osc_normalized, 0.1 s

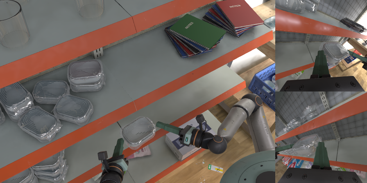R 428 44 951, 86 48 -18, 33 -79 -52, 0. L 443 215 955, 73 -58 -36, -41 -79 46, 0. Camera 19 411 1847, 52 -34 -78, -54 -84 0

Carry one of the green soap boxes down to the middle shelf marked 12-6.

[0.000, 0.000, 0.000, 0.000, 0.000, 0.000, 1.00, 0.000, 0.000, 0.000, 0.000, 0.000, 0.000, 0.98]
